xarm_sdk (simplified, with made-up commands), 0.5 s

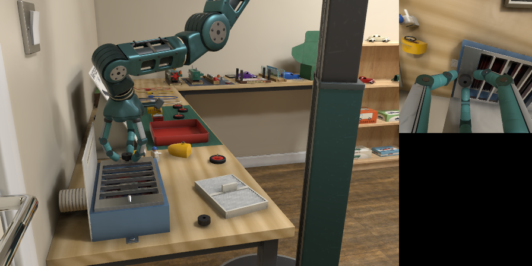R 393 301 88, 0 1 -100, -17 98 1, 37, tips 0 -27 153, 23 13 152, -24 14 152. Base. Camera 20 1047 401, 23 -92 -30, -97 -24 0
arm.set_servo_cartesian([393.5, 300.5, 87.7, 179.6, 0.1, -170.0])
arm.set_gripper_position(214)
arm.move_thumb(0.0, -26.9, 152.7)
arm.move_index(23.2, 13.4, 152.4)
arm.move_middle(-23.5, 13.6, 152.4)
base.move(0.0, 0.0, 0.0)

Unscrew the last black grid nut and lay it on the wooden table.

arm.set_servo_cartesian([394.0, 300.1, 89.1, 180.0, 0.1, -233.0])
arm.set_gripper_position(215)
arm.move_index(23.0, 13.4, 152.0)
arm.move_middle(-23.8, 13.3, 152.3)
